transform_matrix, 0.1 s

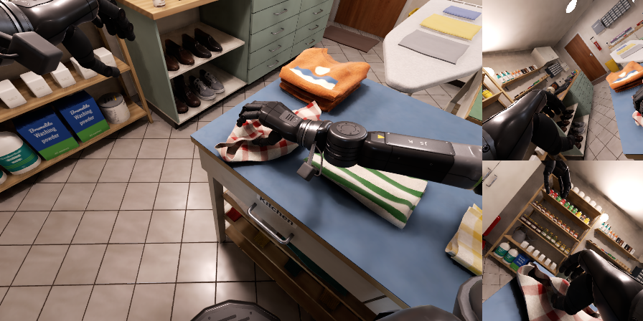R 504 -177 909, 53 41 -74, 59 46 67, 44, tips 15 17 124, 21 76 125, 4 77 125, -13 77 122, -28 79 109. L 534 51 1122, 47 -33 -82, -66 48 -57, 50, tips 15 -14 124, 21 -79 125, 4 -79 125, -13 -80 121, -28 -81 110. Base. Head -17 46. Camera 119 -25 1309, 59 -21 -78, -29 -96 3
right matrix: -0.613 0.589 0.527 0.504 0.790 0.456 0.410 -0.177 0.001 0.667 -0.745 0.909; gripper: 0.044; thumb: 0.015 0.017 0.124; index: 0.021 0.076 0.125; middle: 0.004 0.077 0.125; ring: -0.013 0.077 0.122; little: -0.028 0.079 0.109
left matrix: -0.587 -0.663 0.465 0.534 -0.810 0.482 -0.334 0.051 -0.003 -0.573 -0.820 1.122; gripper: 0.050; thumb: 0.015 -0.014 0.124; index: 0.021 -0.079 0.125; middle: 0.004 -0.079 0.125; ring: -0.013 -0.080 0.121; little: -0.028 -0.081 0.110
base: 0.000 0.000 0.000
head: -0.300 0.797

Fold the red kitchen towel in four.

right matrix: -0.613 0.589 0.527 0.505 0.790 0.456 0.410 -0.177 0.001 0.667 -0.745 0.909; thumb: 0.015 0.018 0.124; index: 0.021 0.077 0.125; middle: 0.004 0.076 0.125; ring: -0.013 0.075 0.122; little: -0.028 0.077 0.109
left matrix: -0.587 -0.663 0.465 0.535 -0.810 0.482 -0.335 0.051 -0.002 -0.573 -0.820 1.121; index: 0.021 -0.078 0.125; ring: -0.013 -0.080 0.122; little: -0.028 -0.082 0.110
